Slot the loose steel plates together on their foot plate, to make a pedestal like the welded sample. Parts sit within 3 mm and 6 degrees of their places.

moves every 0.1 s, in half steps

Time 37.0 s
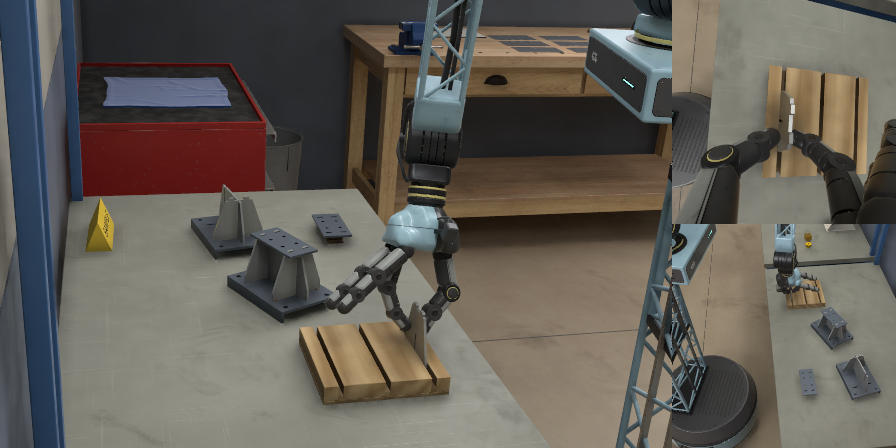C522 R534662567493592461404483477006t500483675i530625657m500513678r470625657e551487565

R501516502t500504500m500495500
Rt500504500m500495500
Rt500499500m500499499
Rt500510495i500497503m500483491r500497503
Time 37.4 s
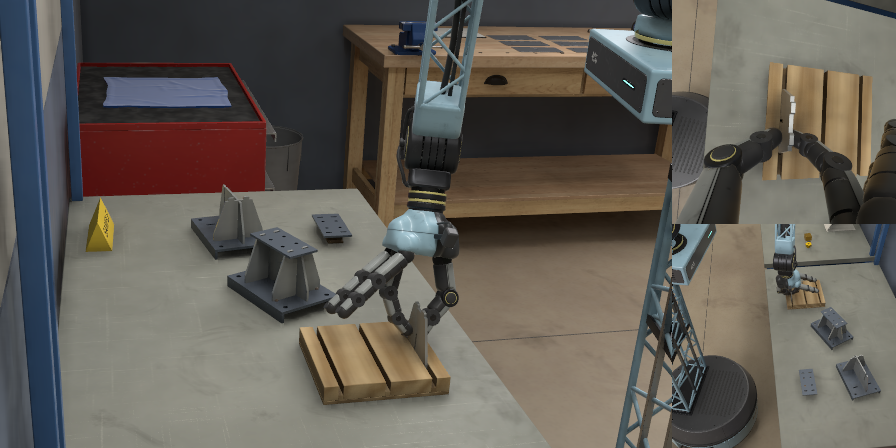C522 R534663567493592461404483478002t500485676i530625657m500510678r470625657e551489565

R500500500t500521489i500493506m500467480r500493506
Rt500529484i500493506m500459472r500493506
Ri500492506r500492506
Ri500492506r500492506
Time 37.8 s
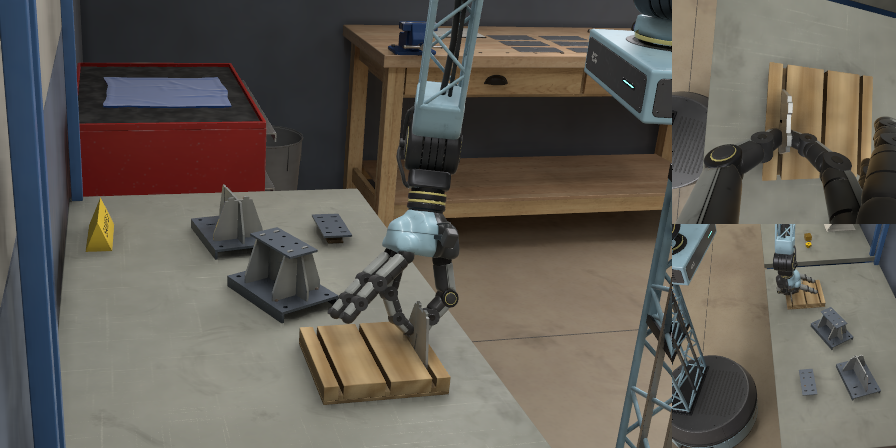C522 R534663567493592461404483478000t500487675i530616664m500508677r470616664e551489565

Ri500492506r500492506
Ri500492505r500492505
Ri500492505r500492505
Ri500492505r500492505
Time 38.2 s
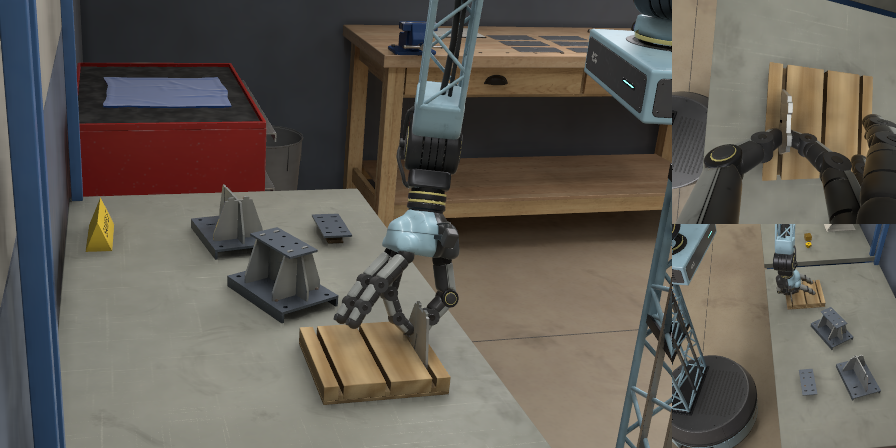C522 R534663567493592461404483478000t500487675i530607671m500508677r470607670e551489565

Ri500492505r500492505
hold
hold
hold
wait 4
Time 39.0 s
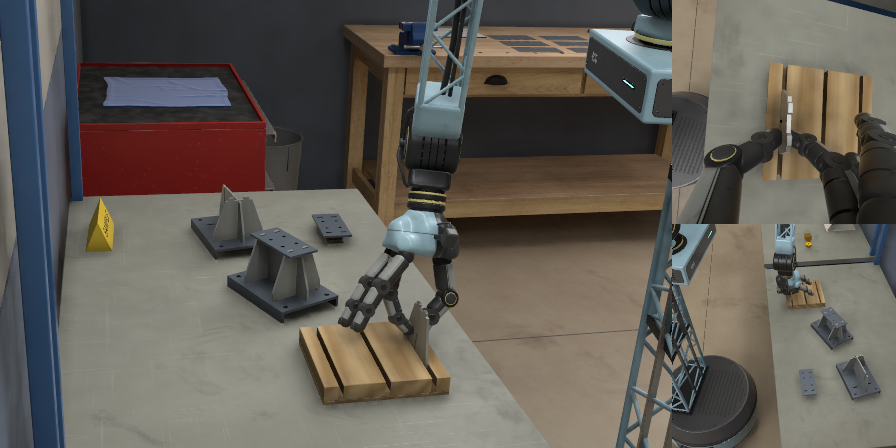C522 R534663567493592461404483478000t500487675i530600675m500508677r470600675e551489565

R500482500
R500460500
R500432500
R499414503e533412531
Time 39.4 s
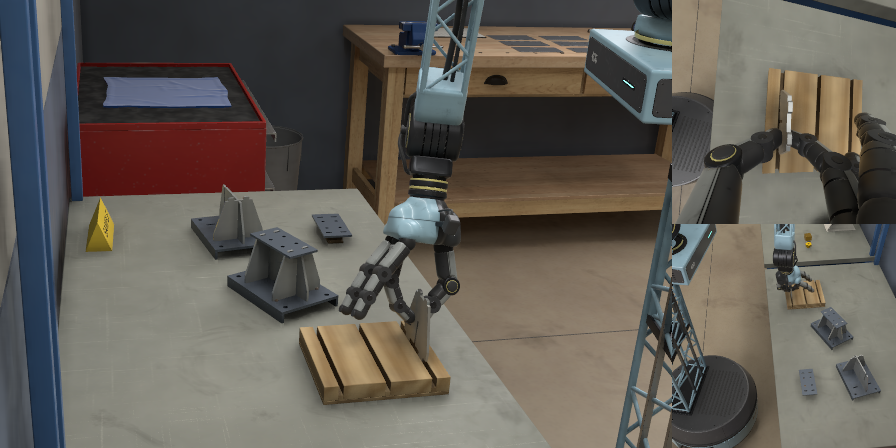C522 R534655567492592461404482478000t500487675i530600675m500508677r470600675e553481567

R493400511500502500500e539402541
R485402523500508500500e535402555
R470418545499516498500e518422566
R455442570499522498500
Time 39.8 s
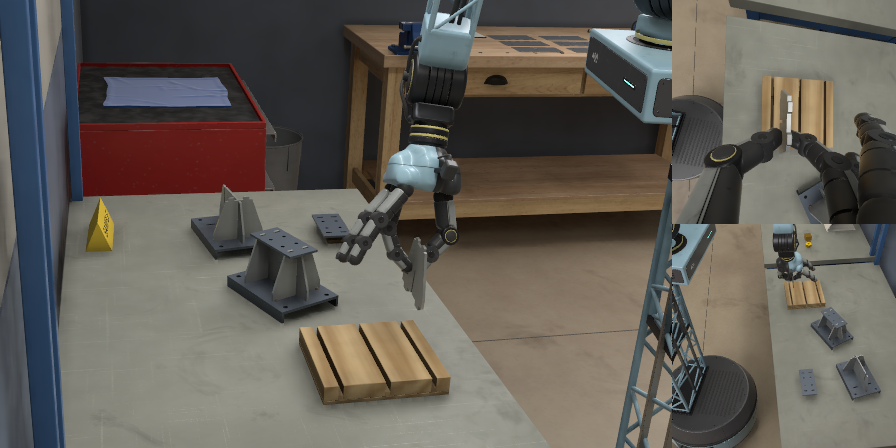C522 R531636572490592461403482483000t500488675i530600675m500508677r470600675e560462578

R444468585499526498500
R440488592497530499500
R439498595498532501500e466508551
R439498595498532501500e468512546
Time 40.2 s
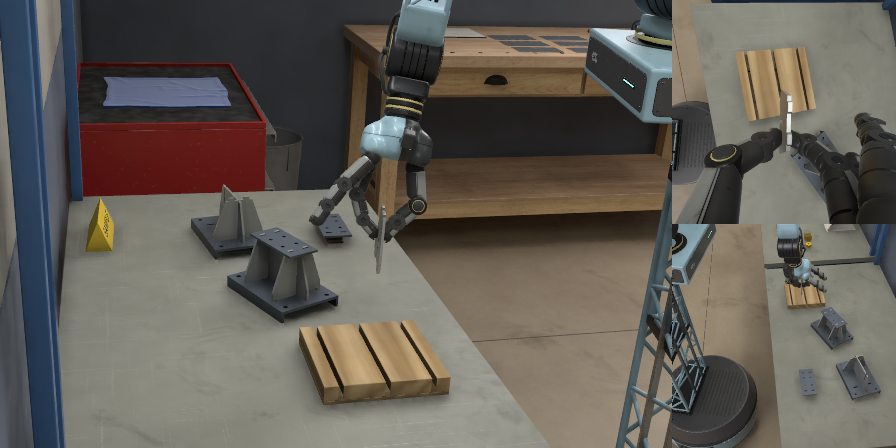C522 R518632591482591463402483504000t500488675i530600675m500508677r470600675e554459591

R441498594500530500500e470512547
R441500594500530500500
R439500595500532500500
R439498595500532500500
